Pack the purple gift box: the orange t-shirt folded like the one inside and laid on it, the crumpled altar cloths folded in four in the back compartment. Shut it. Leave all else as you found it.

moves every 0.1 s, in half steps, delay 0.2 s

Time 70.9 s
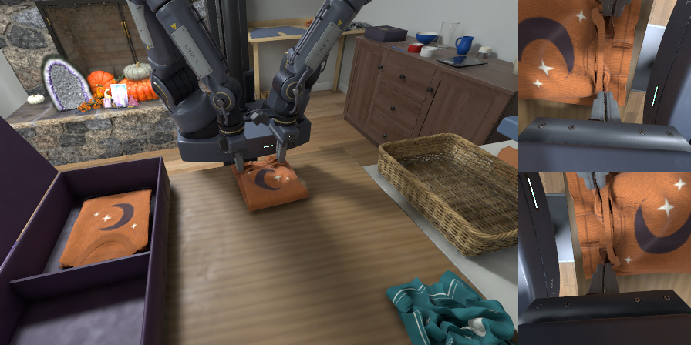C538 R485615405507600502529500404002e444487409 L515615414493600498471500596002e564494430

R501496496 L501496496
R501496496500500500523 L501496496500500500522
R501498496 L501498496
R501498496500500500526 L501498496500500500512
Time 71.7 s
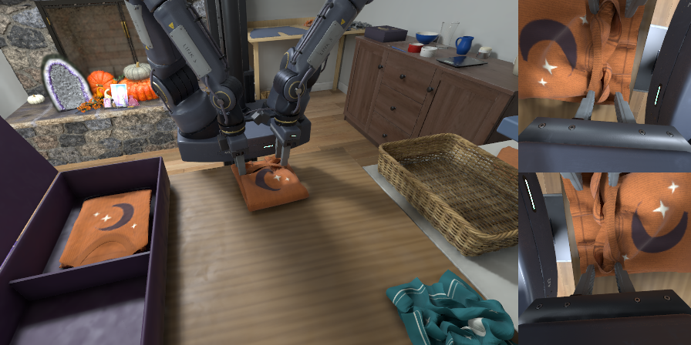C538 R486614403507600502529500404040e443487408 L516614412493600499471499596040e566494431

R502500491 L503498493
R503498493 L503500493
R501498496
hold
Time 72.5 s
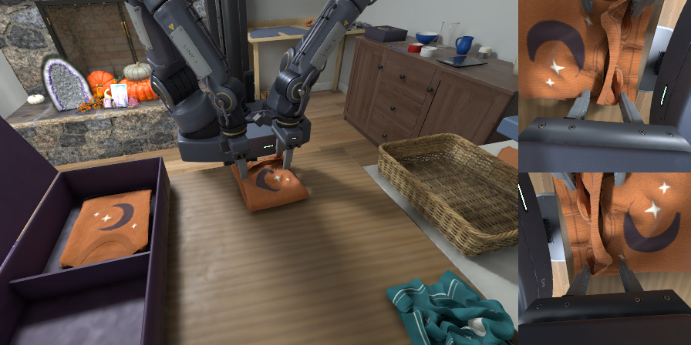C538 R486614400506600502529500404050e443488407 L517614410493600499471499596050e567495430

hold
hold
hold
hold
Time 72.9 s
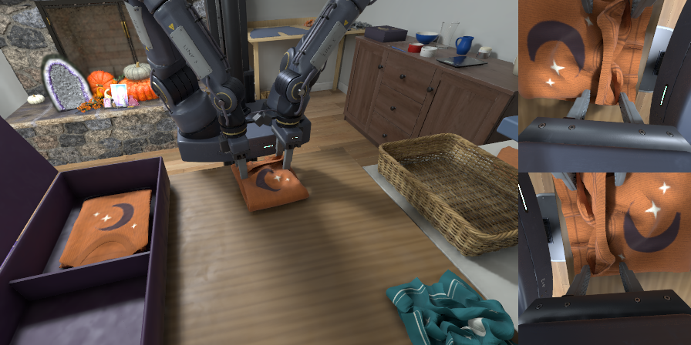C538 R486614400506600502529500404050e443488407 L517614410493600499471499596050e567495430

hold
R498496506508500499500 L499496504507500501500
R498494509516500503500 L497494507516500503500
R497494510522500505500 L495494509522500505500
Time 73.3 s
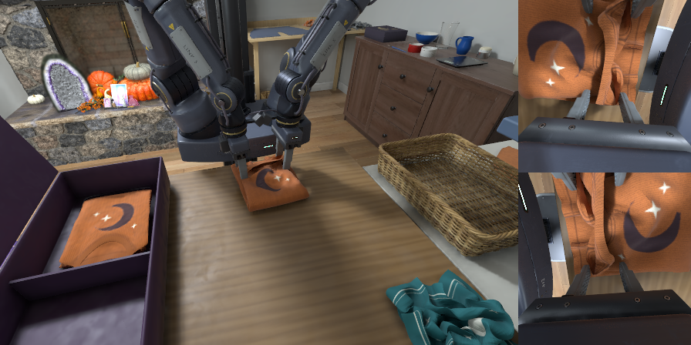C538 R486614401506600502529500404050e442488406 L517614410493600499471499596050e567495430

R497496510522500505500 L496494512522500505500
R496496512522500505500 L496494512522500505500
R497496513520500504500 L496494512520500504497
R497496513519500505500 L497496513519500505500
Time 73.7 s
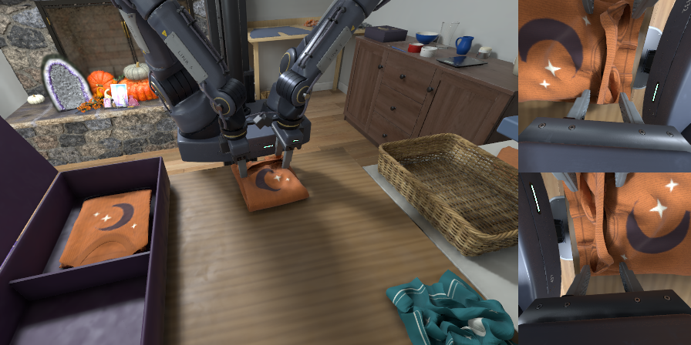C538 R486613402504598517529515406050e439492401 L516613412490599514471484594050e572499427

R496496512517500504497 L496496515516500505500
R496496515515500504497 L496496515515500504500
R494496513513500503500 L494496513513500503500
R496496515513500503500 L494498513513500503500
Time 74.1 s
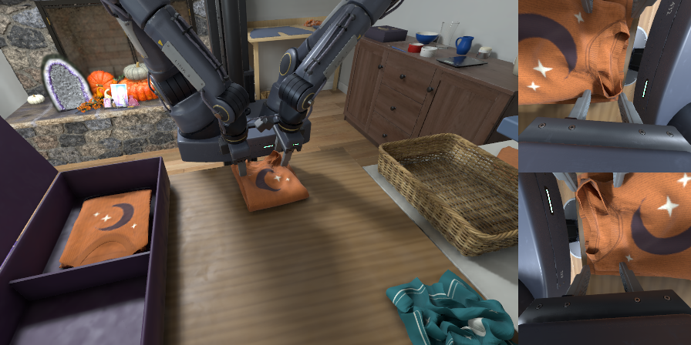C538 R485612405501595530528529409049e437495396 L516612415486595527472470591047e574503425

R496498515513500503500 L496498515513500503500
R495498516513500503500 L496498515513500503500
R495498516513500503500 L495498516513500503497
R494498513512500502497 L495500516512500502500
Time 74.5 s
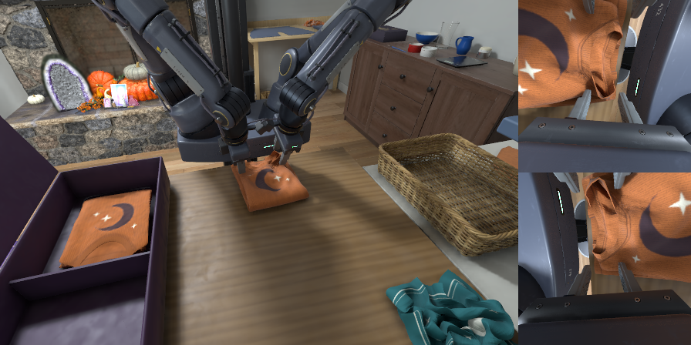C538 R484612407499592539528538412047e437497394 L515611417484592536473461588047e576506423

R494500513510500503496 L494500513510500503500
R495500516509500502500 L496498515509500502500
R496500517506500502500 L495498516507500501500
R495500516506500502500 L495500516506500502500
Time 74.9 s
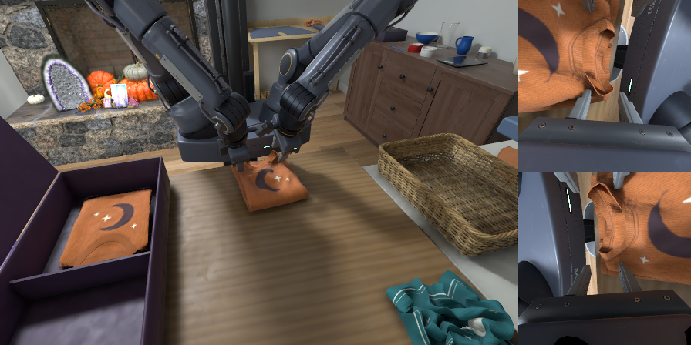C538 R483612410497588547527546415047e437499391 L514611420483588544474453584043e576508421

R495500516506500502500 L495500516506500502497
R494498513507500501496 L496500515506500502500
R494498513507500501497 L496500512507500501500
L498500509
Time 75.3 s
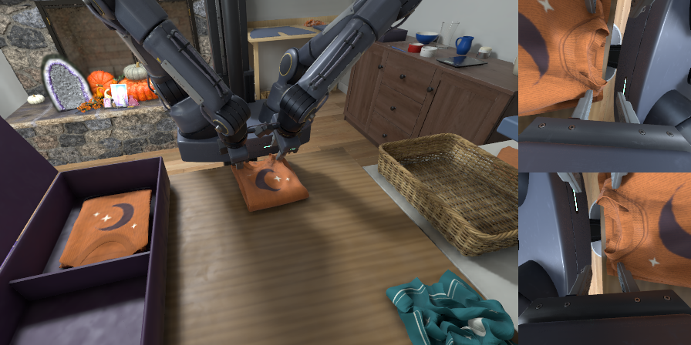C538 R483612413496586551526550417041e437500390 L513611423482586548474449582041e577509420

R499498504504500501500 L498498506503500500500
R500494503502500501500 L500492503
R500488500497500500500 L500486500497500500500
R500478497496500499500 L500478497496500499500
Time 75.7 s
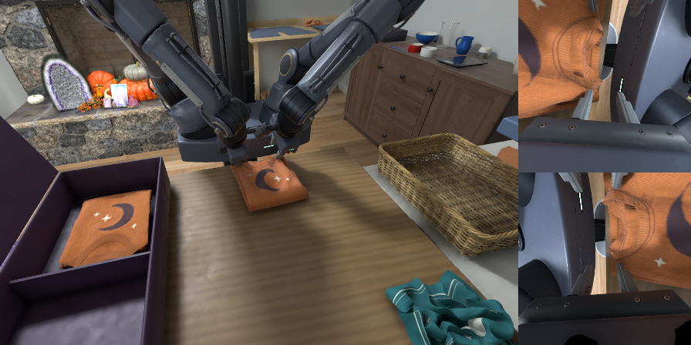C538 R482611415495584554526553420040e437500390 L512611424482584550474446580041e577510419

R501474496496500499500 L501474496496500499500
R503470493494500498500 L502470491496500499500
R503470493 L505470491496500499500
R501478496 L501480496
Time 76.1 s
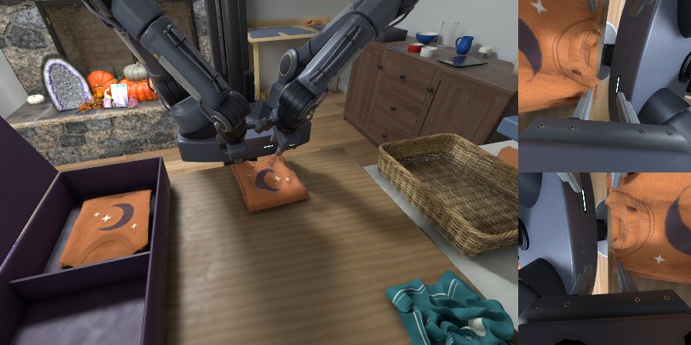C538 R482607414496586552526551418040e434497394 L513607423482586548474449582041e577506423

hold
hold
hold
hold
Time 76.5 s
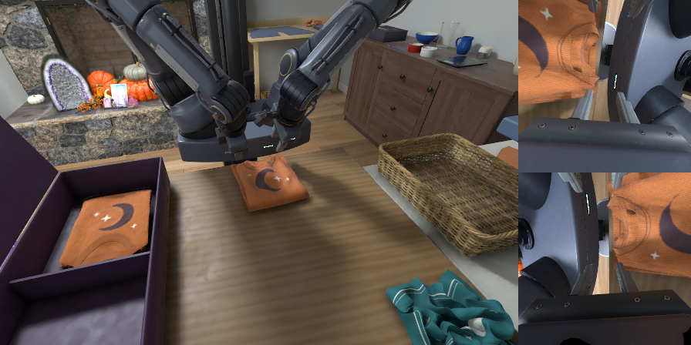C538 R483603413496586551526550417040e433495396 L513604422482587547474450583041e577504425

R504496495494500501506 L510494500496500499500
R509492489490498500514 L518490499491502498500
R513488487486498499500 L527486499488502496500
R514488486486500499524 L529486495488502496500
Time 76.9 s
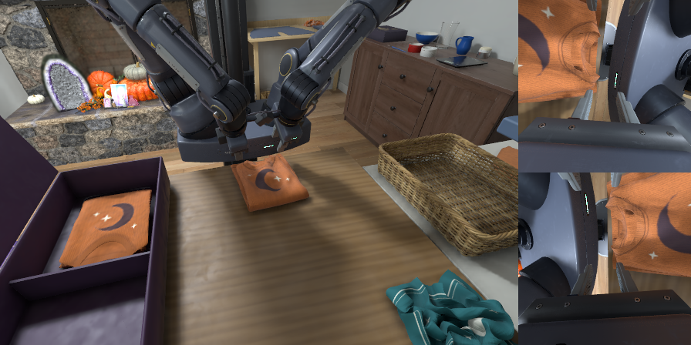C538 R484603411496588548527547416040e434494397 L515603422483588544474453584041e577502428

R517490483484500497500 L533484494485502496500
R519492479483498499511 L535484492484504495500
R521492481481498498500 L536484490482504493500
R522492479480500496509 L537486489482504493500
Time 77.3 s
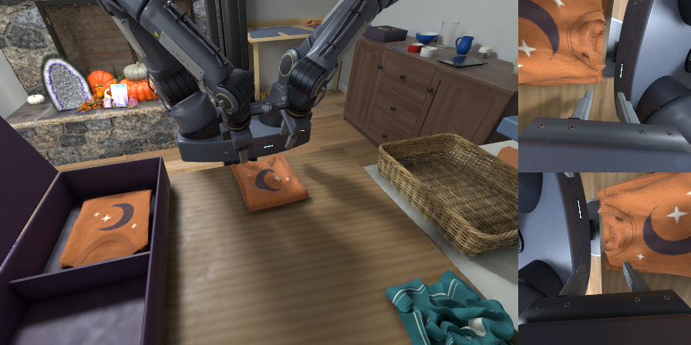C538 R487601408496593538528537411075e435492400 L522600420486593535474462589041e578497438

R522496479481500498500 L537488486482502493500
R525498479480500499506 L537490483484502495500
R526502480483498499500 L536490480484502495500
R526502480483500499507 L536490478484504495500
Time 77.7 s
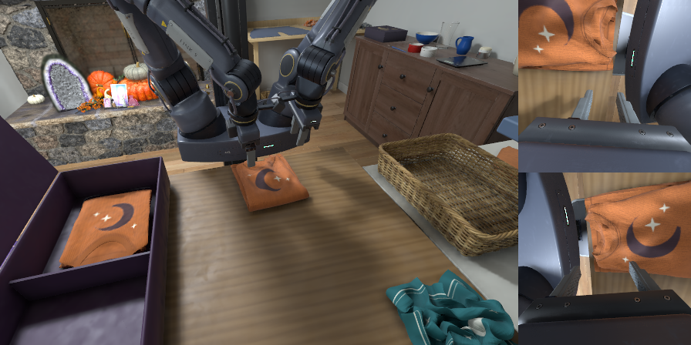C538 R492600403498597524529524407090e438490403 L530597417491597524475475593041e577492448

R525506482484500497500 L534492476484504495500
R524506483484500497505 L534494474485502493500
R525508482486500499500 L533494472485502493500
R524510483486500499505 L527494473487502494500
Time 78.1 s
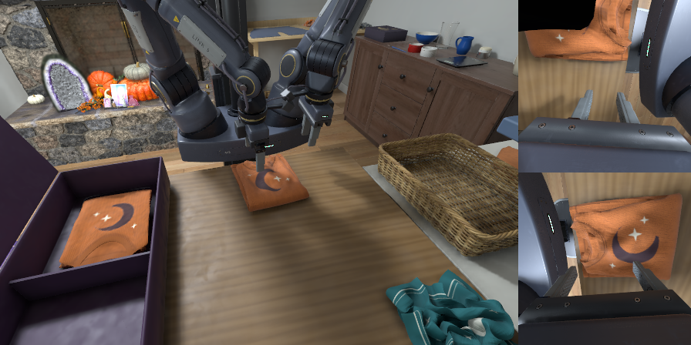C538 R498601399499599513529513405102e442490404 L537596412495599513476487596041e576490455

R524512486487500497500 L526494474488502496500
R520510491488500498503 L523496478488502496500
R518510491490498500500 L520498478490502497500
R515508491491498498500 L515498481493500497500
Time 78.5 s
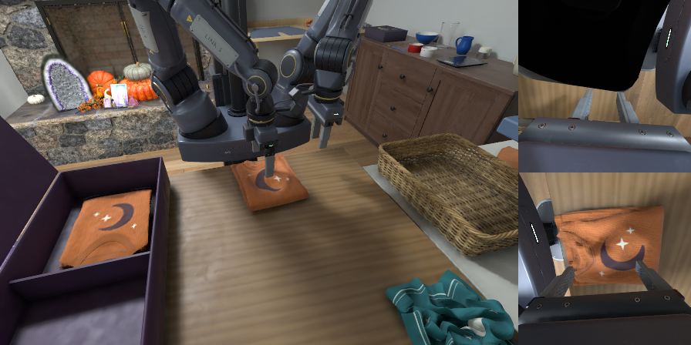C538 R503604395499600504529504404110e448490404 L543595406499600504477496597041e575489458

R508504493494500498500 L509498489494500498500
hold
hold
hold
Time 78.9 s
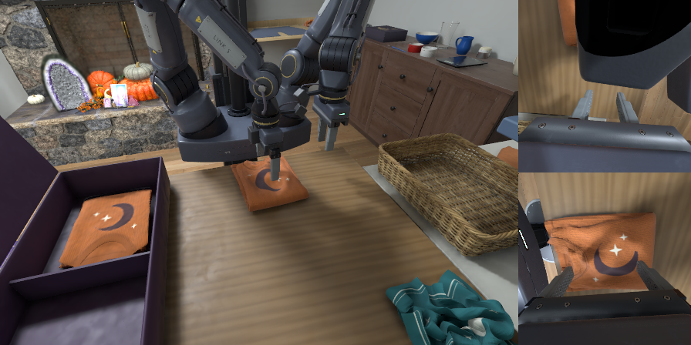C538 R505605394500600499530499404110e451490405 L545595403500600500477500597041e575489458

R499500502
hold
R499504502
R500510497
R501516493
R502520491
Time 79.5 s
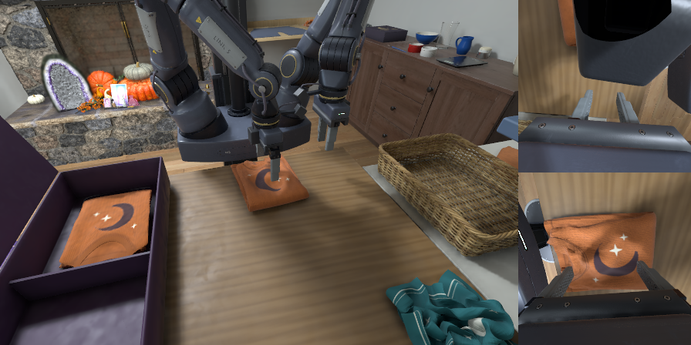C538 R505606394500600499530499405110e451491404 L545595403500600500477500597041e575489458

R502524494502500501500
R501528496
R500528497
R497526500
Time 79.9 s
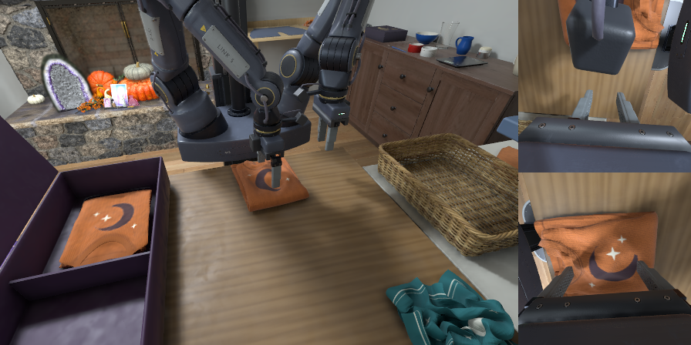C538 R506611392499600500530500405110e455494401 L545595403500600500477500597041e575489458

R497524503
R499522502
R499514502
R499506502
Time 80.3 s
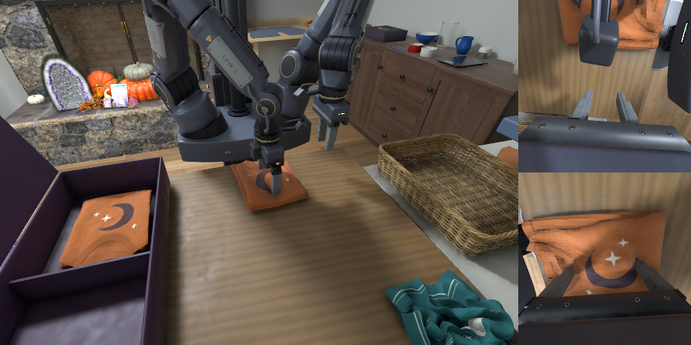C538 R506617392499600500530500405110e458496399 L545595403500600500477500597041e575489458

hold
hold
hold
hold
R499500502
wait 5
R499500502
hold
hold
R497500500500502500500
R491500492498514499500
R483500483498526499500
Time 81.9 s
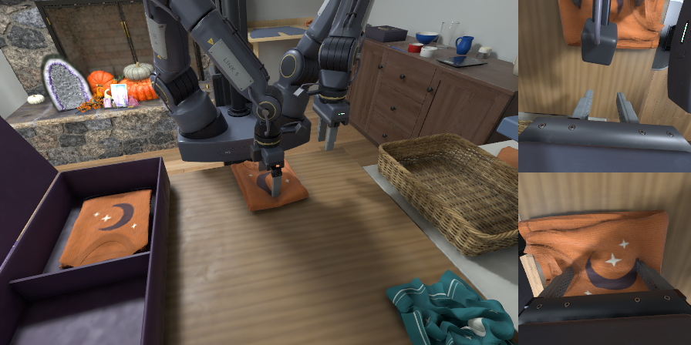C538 R506617392499600500530500405110e459496399 L545595403500600500477500597041e575489458

R479500478500530500500
R478500477500532500500
R479500478500532500500
R478500480500534500500
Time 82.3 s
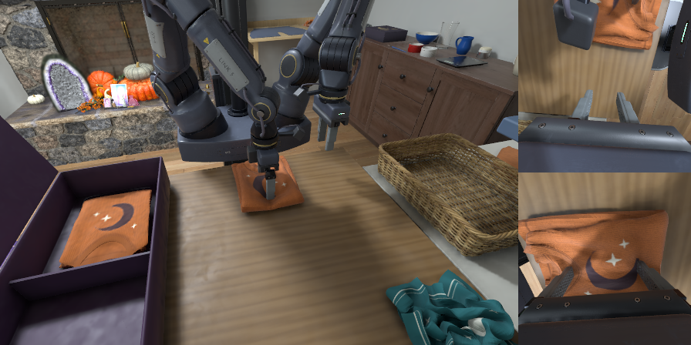C538 R503617388500600500513500401110e457495399 L545595403500600500477500597041e575489458

R481500479500534500500
R481500479500534500500
R481500479500532500500
R481502482500532500500
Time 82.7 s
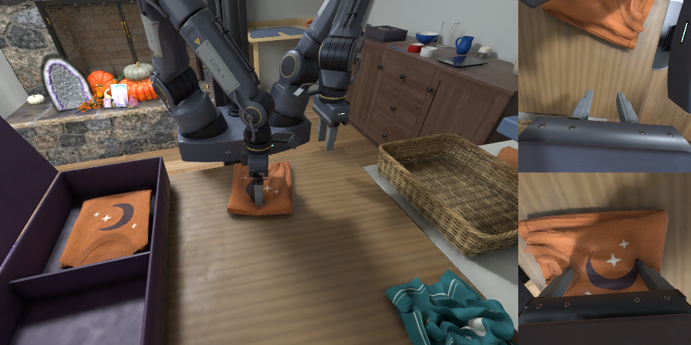C538 R499617384500600500490500401110e455495399 L545595403500600500477500597041e575489458

R481502482500532500500
R483500483500534500500
R483500483499534502500
R484500485499532502500
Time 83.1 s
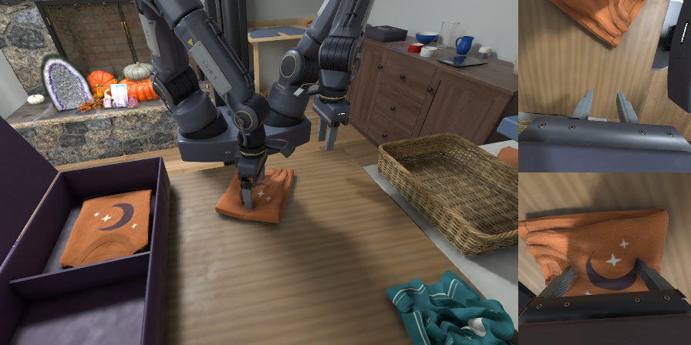C538 R496617380500600500468500405110e454495399 L545595403500600500477500597041e575489458

R486500486500532500500
R486500486498532499500
R489500491498522499500
R495500496
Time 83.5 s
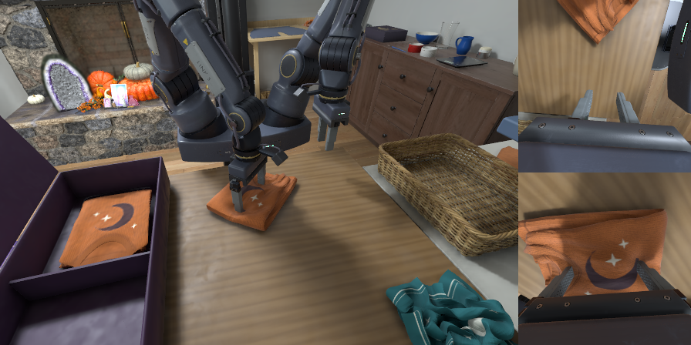C538 R493617377500600500447500415110e454494400 L545595403500600500477500597041e575489458

hold
hold
hold
hold
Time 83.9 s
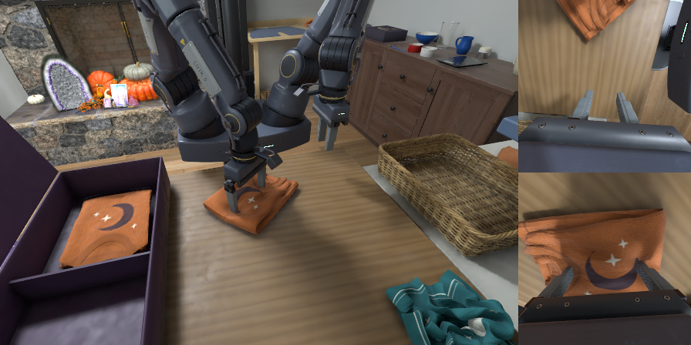C538 R492617376500600500442500419110e454494400 L545595403500600500477500597041e575489458

R494500498502510501500
R491500492502522501500
R489502488500530500500
R489502488500532500500
R489500491500534500500
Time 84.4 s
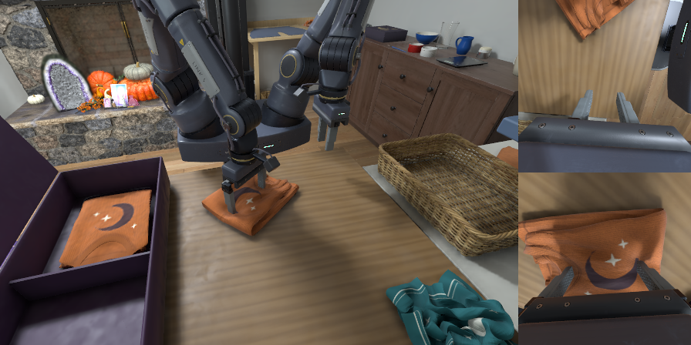C538 R491617374500600500432500426110e454494400 L545595403500600500477500597041e575489458

R489500491500534500500
R489500491500532500500
R491502492500532500500
R492500494500532500500
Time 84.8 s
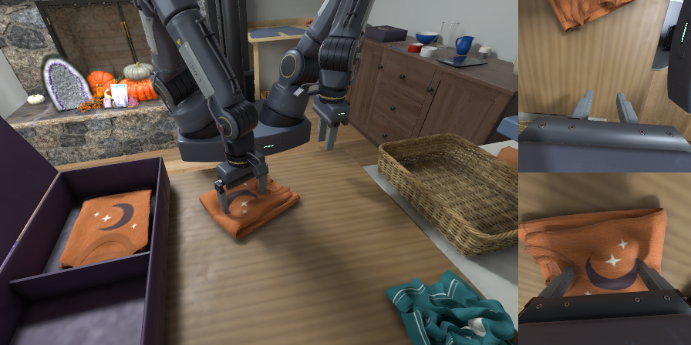C538 R489617372500600500417500444110e455494401 L545595403500600500477500597041e575489458

R492500494500532500500
R492500494500532500500
R492502494500534500500
R494500495500534500500
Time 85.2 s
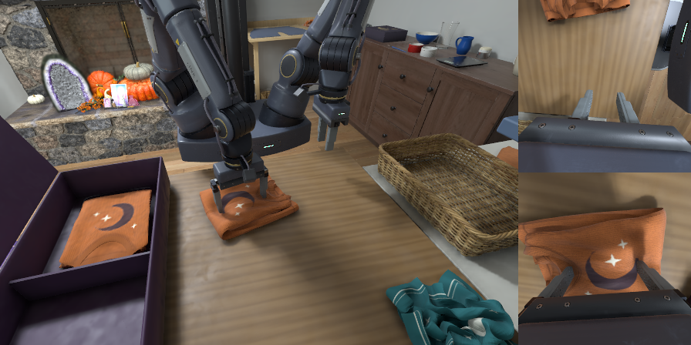C538 R488617371500600500407500463110e456494401 L545595403500600500477500597041e575489458

R495500496500534500500
R496502499500532500500
R496502499500532500500
R496500499500532500500
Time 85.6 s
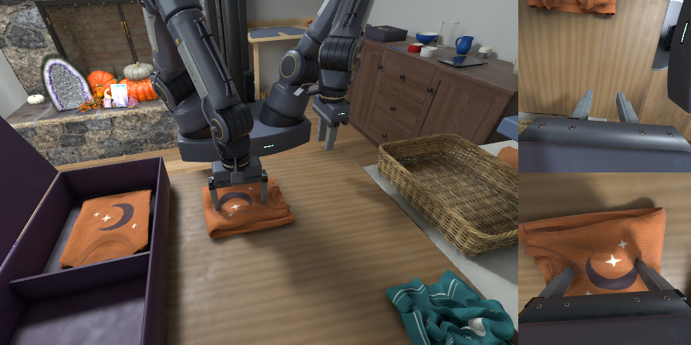C538 R487617369500600500401500486110e457494402 L545595403500600500477500597041e575489458

R497500500500532500500
R497502500500534500500
R499502502500534500500
R499500502500532500500
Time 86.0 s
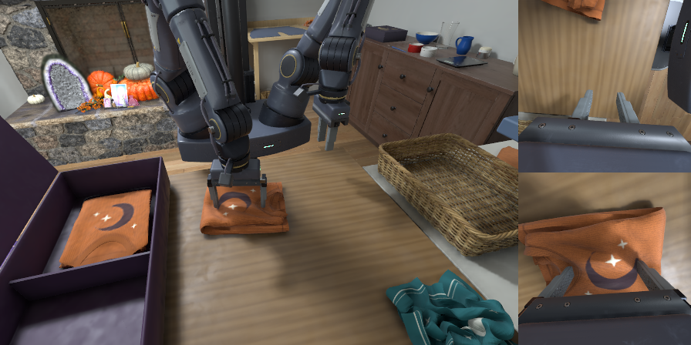C538 R486617369500600500400500509110e459493404 L545595403500600500477500597041e575489458

R499500502500532500500
R499500502500532500500
R499500502500532500500
R499502502500532500500
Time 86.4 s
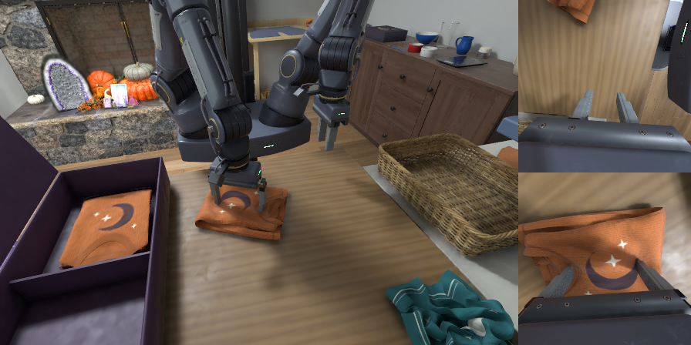C538 R486617369500600500405500531110e462493405 L545595403500600500477500597041e575489458

R499502502500532500500
R500500503500534500500
R497500503500534500500
R497502503500534500500
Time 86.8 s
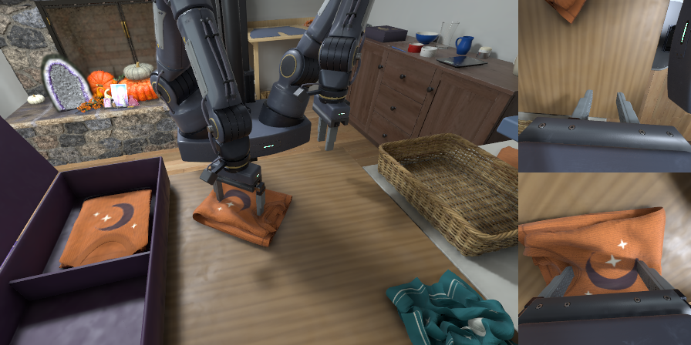C538 R486617369500600500415500552110e464493407 L545595403500600500477500597041e575489458

R499502502500532500500
R500500503501532498500
R500500503501532498500
R499502502500532500500
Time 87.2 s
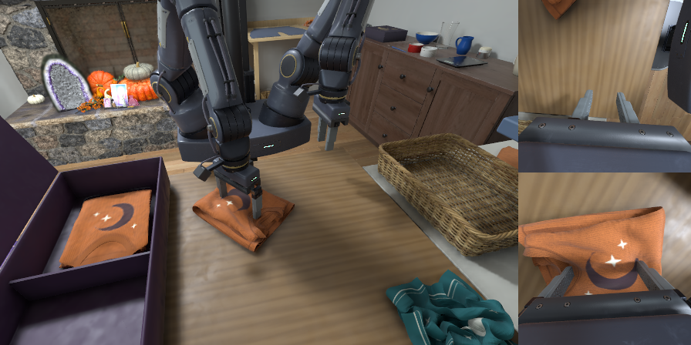C538 R486617369500600500429500570110e467493408 L545595403500600500477500597041e575489458

R499502502500532500500
R499500502500534500500
R499500504500534500500
R500502503500532500500
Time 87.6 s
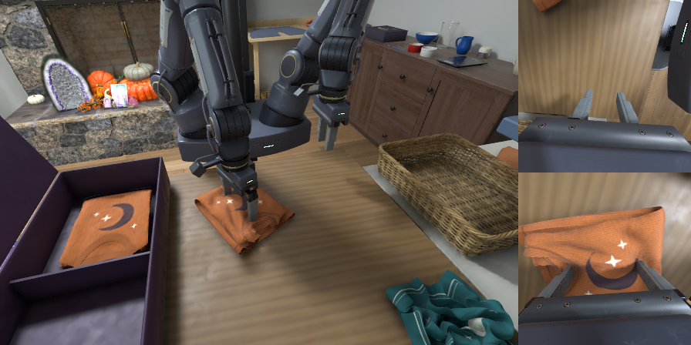C538 R486617369500600500447500584110e469494409 L545595403500600500477500597041e575489458

R499502502500532500500
R499500502500534500500
R499500502500534500500
R499502502500526500500
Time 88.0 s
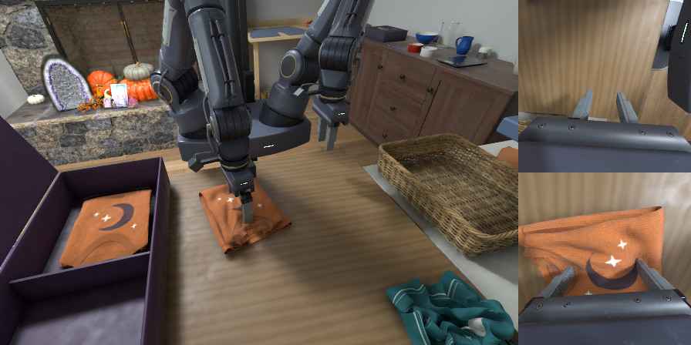C538 R486617369500600500467500594110e472494411 L545595403500600500477500597041e575489458

hold
R500500503
hold
hold
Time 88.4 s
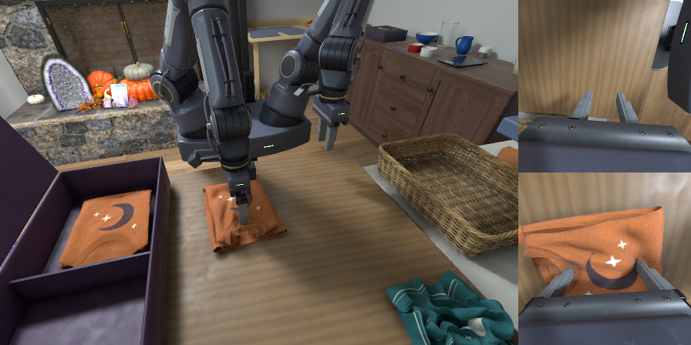C538 R486617369500600500478500597110e473494412 L545595403500600500477500597041e575489458

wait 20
R499494502 L491500498500500503500
R497484503 L483500496e510508490
R497478503 L477500494499500504500e510508488
R496476505 L475500496499498504497
R496474502 L472500493498498506500
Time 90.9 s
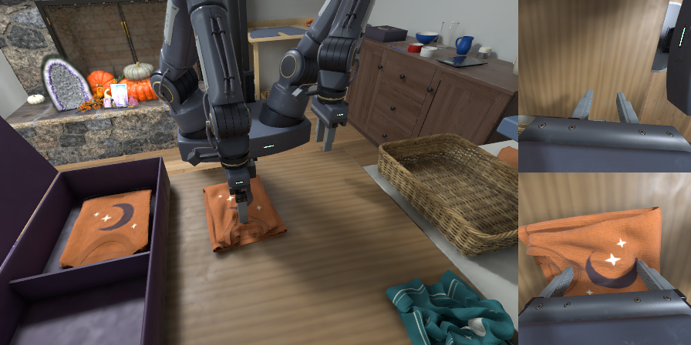C538 R486615369500600500478500598110e472493414 L543595402498600500477500597041e576490457

R495474503 L469502493499498507500
R493478505501500498500 L465504492498500509500
R491482505500498497482 L463504491498500509500
R484486507 L463506491498498509500
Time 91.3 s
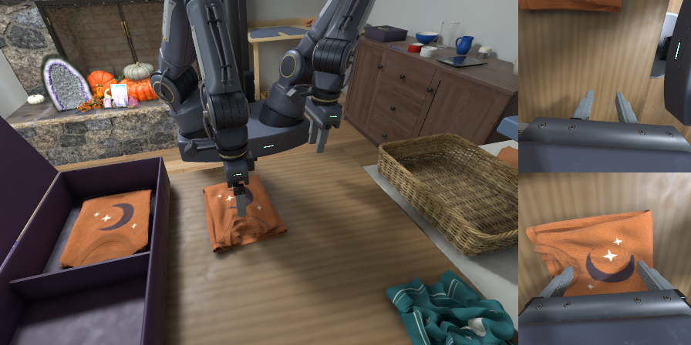C538 R485610370500600500478500598110e469490417 L537596401493600499476499597038e577491453

R476486511500498500467 L461506491498498509500
R463488517 L459508490498498509500
R455488520500498500460 L458508489498498509497
R450490524500498500500 L456510490498498509500
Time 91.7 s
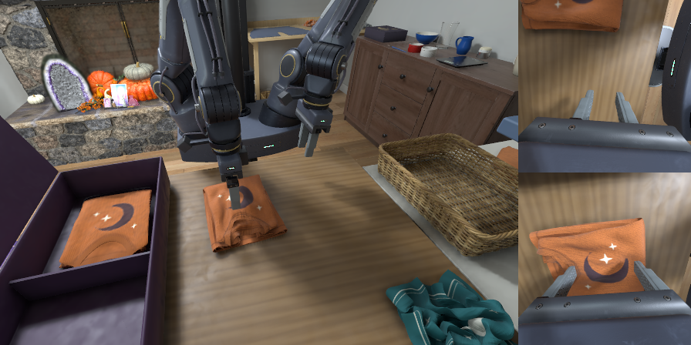C538 R480607372501600500477500597086e465488419 L529597399487599498475499597038e578493448

R450492524500498500473 L455510489497498507500
R453494524 L455512489498500506500
R458496523500498500489 L455512489498500506500
R469496519 L455514489
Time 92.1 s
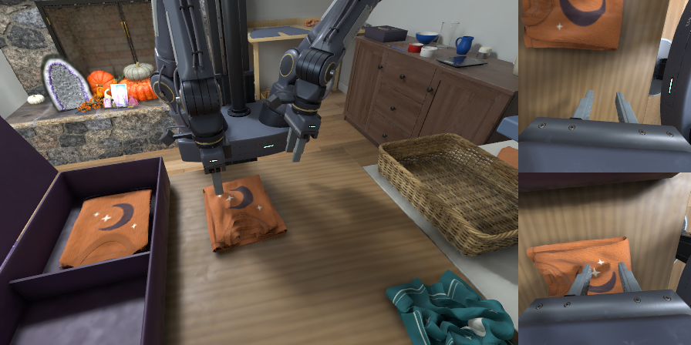C538 R471605376501600500475500597044e457484422 L520600396481598496474499597035e577495441

R479498516 L455518489
R486504511 L455520489
R490510510 L456522490
R494514508 L459522493
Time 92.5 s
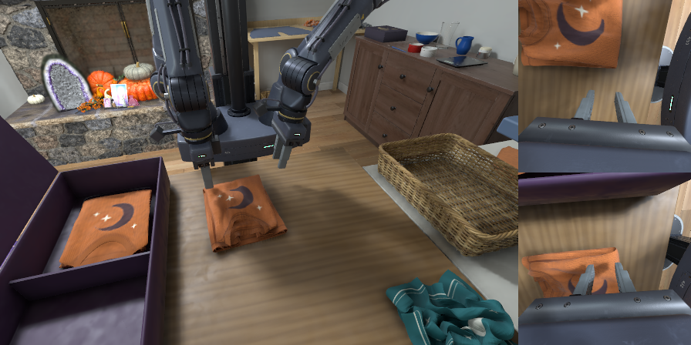C538 R466605379501600500475500597035e453483423 L510603394480598496474499597035e573498431

R494516508 L459522493e477518456
R494516508 L462520493
R495516506 L465520492
R497516503 L469518493
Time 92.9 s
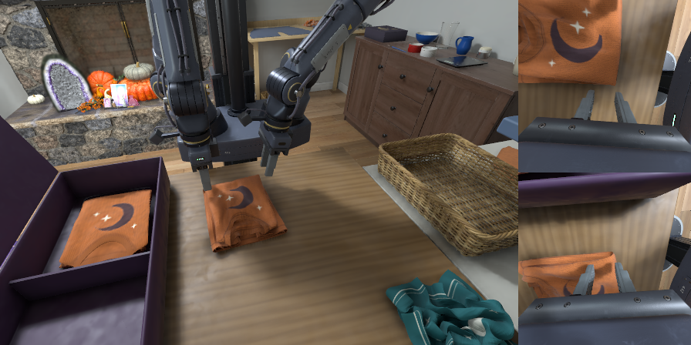C538 R464609381501600500475500597035e454484421 L502608392480598496474499597035e567501422

R500514503 L475516496
R500508503 L486508499
L494502501
hold
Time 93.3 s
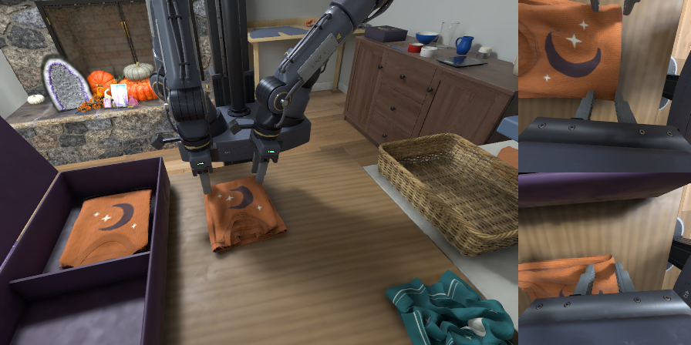C538 R464612381501600500475500597035e455485418 L497612390480598496474499597035e563503417

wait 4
R500498500
hold
hold
hold
R500504500 L499504502
R500508500 L500508500
R500512500 L500512500
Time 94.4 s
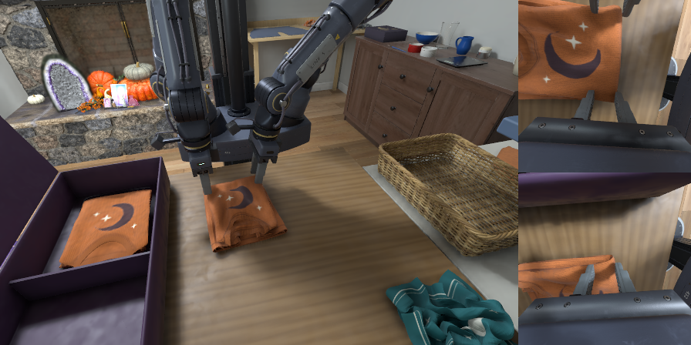C538 R464612381501600500475500597035e455485418 L497612390480598495474499597035e562503417

R500512500 L500510500
R500510500 L500510500
R501510498 L500512500
R501510498 L500512500
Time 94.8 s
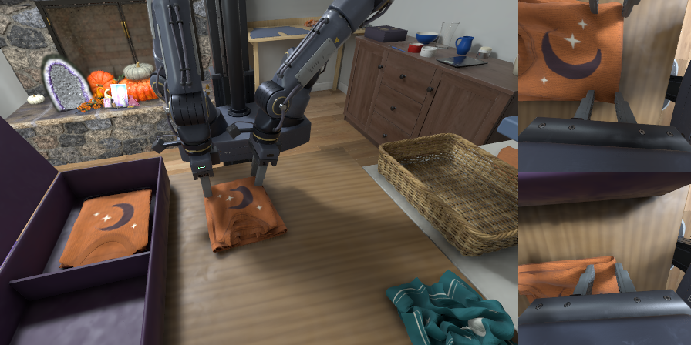C538 R464614380501600500475500597035e457486416 L497614390480598495474499597035e562504415

R500510500 L500510500
R500506500 L500506500
hold
hold
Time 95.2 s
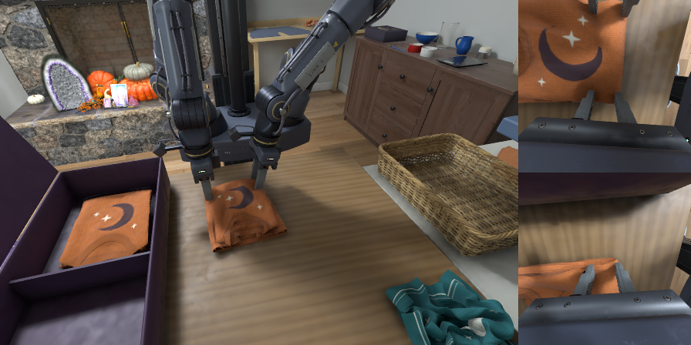C538 R464617380501600500475500597035e457487413 L497617390480598495474499597034e561505414

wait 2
R499502502
L499502502
R500502503 L499504502
R500502503
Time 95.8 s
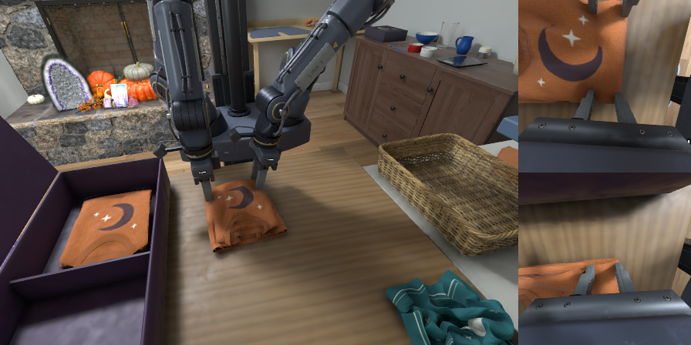C538 R464617380501600500475500597035e457488413 L497617390480598495474499597034e561505414

hold
R500502500500500500494 L500502503500500500494
L500502500
R500502497500500500490 L500502497500500500490
